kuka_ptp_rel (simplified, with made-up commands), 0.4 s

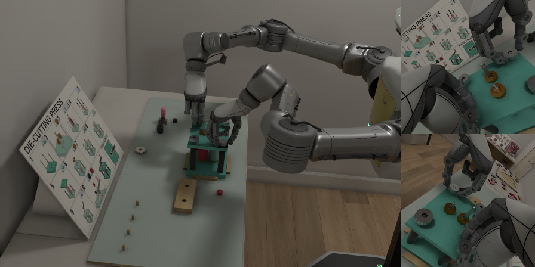R joints 83 45 -61 89 111 -70 -34, 669 -44 139, 0 -1 -100, -5 100 -1, 23, tips 15 32 135, 26 72 136, 7 69 136, -11 44 71. L joints 89 51 -78 131 60 -93 108, 582 73 139, -1 0 -100, -99 -16 1, 24, tips 15 -29 134, 26 -69 135, 6 -68 136, -11 -44 71. Torso joints 585. Base. Camera 562 1414 958, 6 -86 -51, -99 -10 5

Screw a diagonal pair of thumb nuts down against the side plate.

R: PTP_REL {A1 0.81, A2 5.57, A3 -9.19, A4 18.52, A5 -35.31, A6 8.20, A7 64.67}
R: GRIP(4.9)
R: SET_thumb({thumb_x 0.2, thumb_y 13.7, thumb_z -5.5})
R: SET_index({index_x -0.6, index_y -12.1, index_z -3.8})
R: SET_middle({middle_x -0.8, middle_y -4.2, middle_z -3.5})
R: SET_ring({ring_x 0.0, ring_y -0.2, ring_z -4.1})
L: PTP_REL {A1 -6.06, A2 9.05, A3 4.65, A4 -1.98, A5 6.60, A6 29.33, A7 -49.07}
L: GRIP(5.6)
L: SET_thumb({thumb_x 0.7, thumb_y -14.3, thumb_z -3.0})
L: SET_index({index_x -0.4, index_y 4.1, index_z -1.2})
L: SET_middle({middle_x -0.1, middle_y 3.0, middle_z -2.3})
L: SET_ring({ring_x 0.0, ring_y 0.0, ring_z -3.1})
SET_torso({t1 1.2})
